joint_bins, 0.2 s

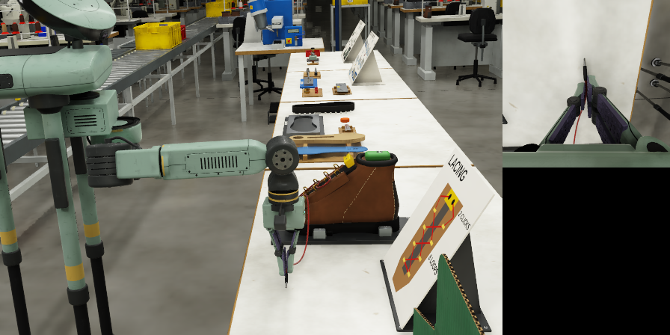R joints 91 104 -90 87 -76 90 100, 614 -410 43, 1 0 -100, -97 24 -1, 2. Torso joints 618. Base. Camera 463 -1659 647, 7 95 -29, 100 -8 -5

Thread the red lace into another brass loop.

129 134 142 134 133 136 79 1 128 128 128 128
